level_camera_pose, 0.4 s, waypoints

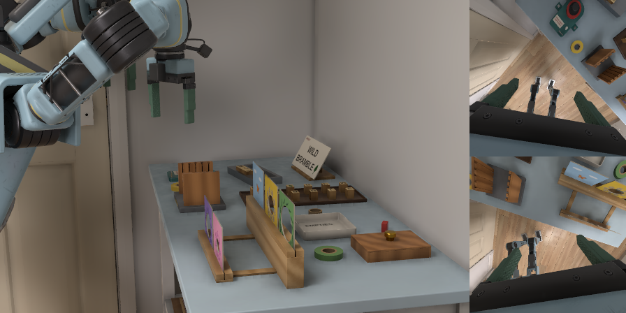R -140 248 1502, 0 100 0, 67 0 -74, 110. L -315 226 1882, 0 100 0, 67 0 -74, 110. Base. Camera 1317, 0 22 97, 100 2 0
R465562626500600500567500426110 L421556720500600500567500426110 B500500500

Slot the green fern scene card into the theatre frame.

R475563614500600500579500439050
